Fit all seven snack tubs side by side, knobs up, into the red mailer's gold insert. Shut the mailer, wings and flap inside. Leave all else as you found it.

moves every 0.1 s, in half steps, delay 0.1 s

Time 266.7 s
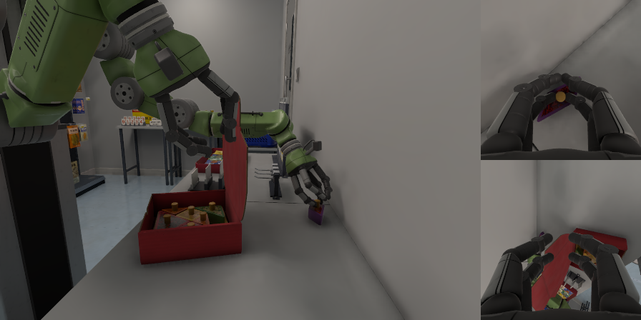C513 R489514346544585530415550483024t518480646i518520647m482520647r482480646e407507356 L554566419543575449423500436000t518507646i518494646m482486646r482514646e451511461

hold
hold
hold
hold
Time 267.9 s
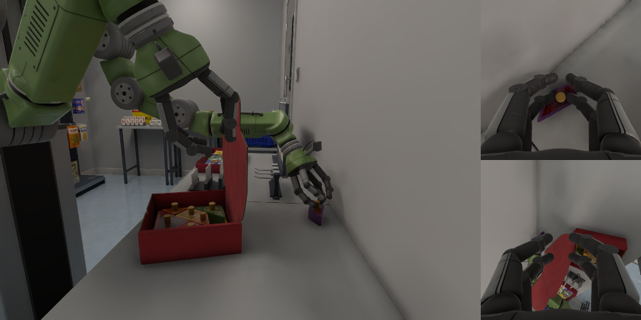C513 R489514346544585530415550483024t518480646i518520647m482520647r482480646e407507356 L554566419543575449423500436011t518515646i518487646m482483646r482517646e451511461

hold
hold
L498488500
L498470500
L498454500497506496500
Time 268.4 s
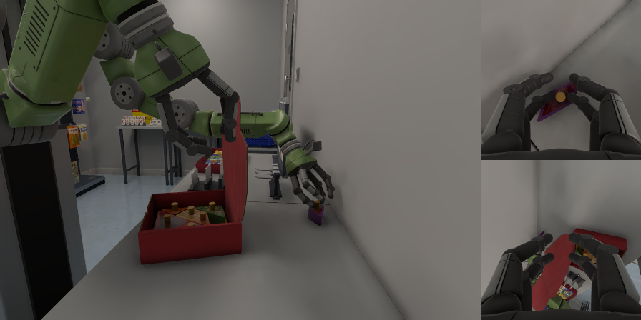C513 R489514346544585530415550483024t518480646i518520647m482520647r482480646e407507356 L554566419543575449423500436024t518520647i518480647m482480646r482520646e451511461

L500446500493516493500
L504460499493522495500
L507486496498522500500
L504510499503518504500
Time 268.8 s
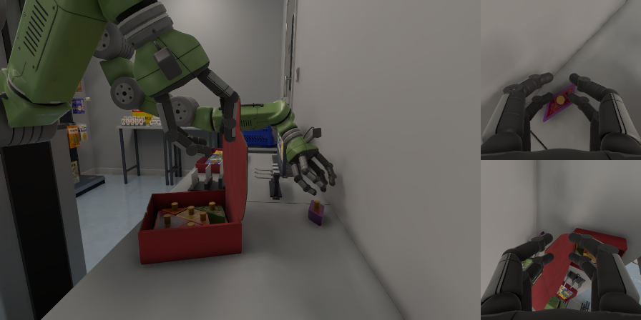C513 R489514346544585530415550483024t518480646i518520647m482520647r482480646e407507356 L555556418540571443418501443024t518520647i518480647m482480646r482520646e453508462

L493518504505514503500
L487514507505510503500
L491506504
hold
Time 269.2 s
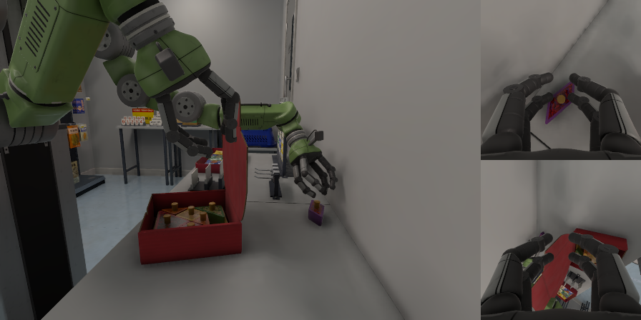C513 R490514346544585530415550483024t518480646i518520647m482520647r482480646e407507356 L554560419532574441412500452024t518520647i518480647m482480646r482520646e457505463

hold
hold
hold
hold
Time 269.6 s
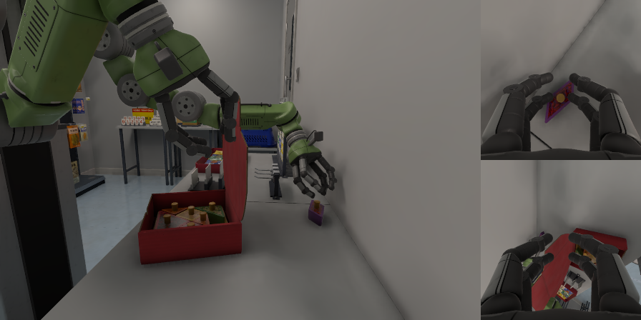C513 R489514346544585530415550483024t518480646i518520647m482520647r482480646e407507356 L554560419532574441412500453024t518520647i518480647m482480646r482520646e457505463

L498498500
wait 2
L498512500
L496526501
L496534501
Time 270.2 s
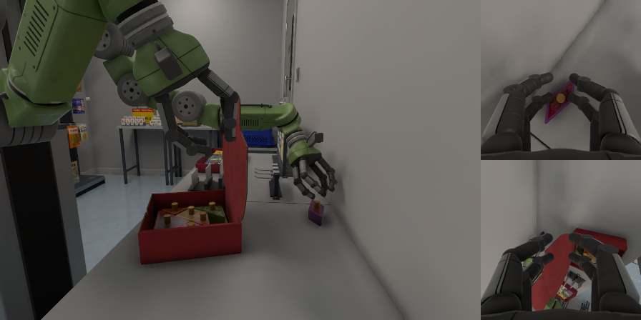C513 R489514346544585530415550483024t518480646i518520647m482520647r482480646e407507356 L554562419531574441412500453024t518520647i518480647m482480646r482520646e458505463

L498528500
L498516500
hold
hold
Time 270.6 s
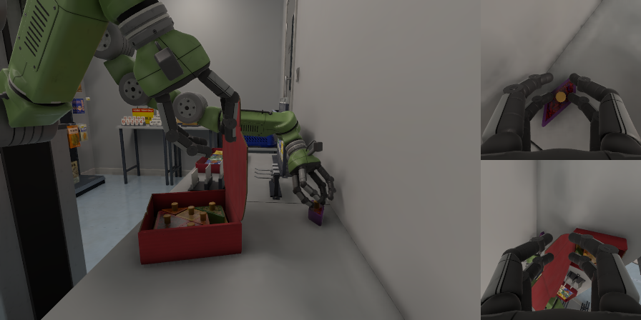C513 R490514346544585530415550483024t518480646i518520647m482520647r482480646e407507356 L554567419531574441412500453024t518520647i518480647m482480646r482520646e458506463

hold
Lt500497500i500503500m500502500r500498500
Lt500495500i500505500m500504500r500495500
Lt500495500i500505500m500504500
Lt500495500i500505500m500504500r500495500
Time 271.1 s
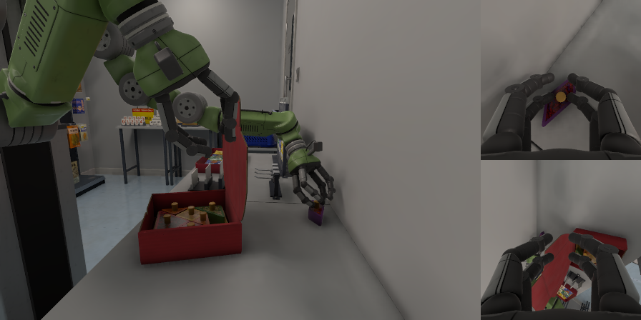C513 R489514346544585530415550483024t518480646i518520647m482520647r482480646e407507356 L554567419532574441412500453018t518517647i518483647m482482646r482518646e458506462

Lt500495500i500505500m500505500r500495500
Lt500495500i500505500r500495500
Lt500495500i500505500m500499500r500500499
Lt500495500i500505500m500499500r500501500
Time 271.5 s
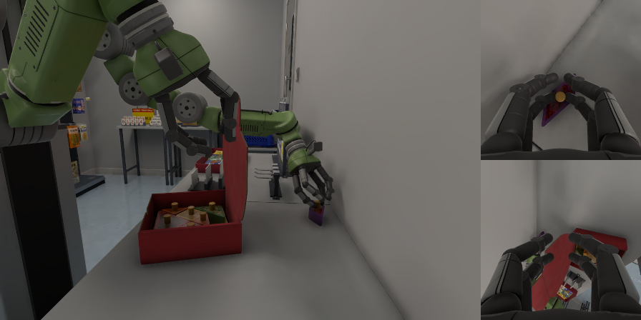C513 R489514346544585530415550483024t518480646i518520647m482520647r482480646e407507356 L554567419532574441412500453006t518511647i518489647m482484647r482514647e458506462

Lt500495500i500505500
Lt500495500i500505500
Lt500497499i500505498m500507498r500494498
Lt500494497i500509495m500512496r500489496
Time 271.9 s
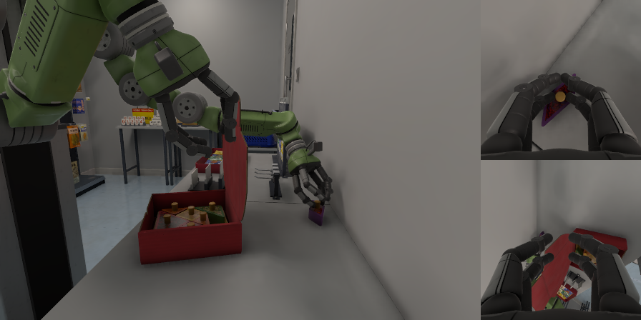C513 R489514346544585530415550483024t518480646i518520647m482520647r482480646e407507356 L554567419532574441412500453000t518506647i518492647m482483647r482516647e458506462

L496496501t500496498i500506497m500508498r500492498
L490482500
L478468502
L448468504
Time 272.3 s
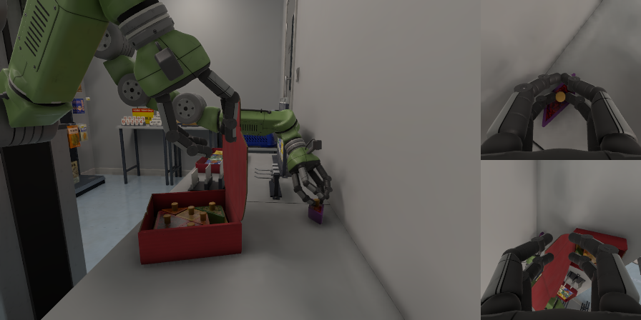C513 R490514346544585530415550483024t518480646i518520647m482520647r482480646e407507356 L553565419532574441412500453000t518506647i518493646m482486647r482514647e457507463

L418476508t500497498i500505498
L404494509
L408510510
L436526507t500497499
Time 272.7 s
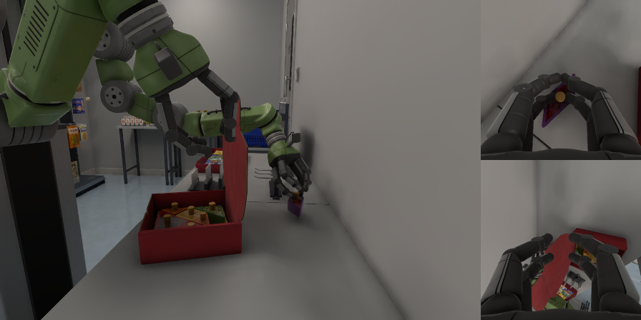C513 R489514346544585530415550483024t518480646i518520647m482520647r482480646e407507356 L537561420532574441412500452000t518506646i518493647m482486647r482514647e442514464

L466532503
L490522500
L496510501500500500500
hold
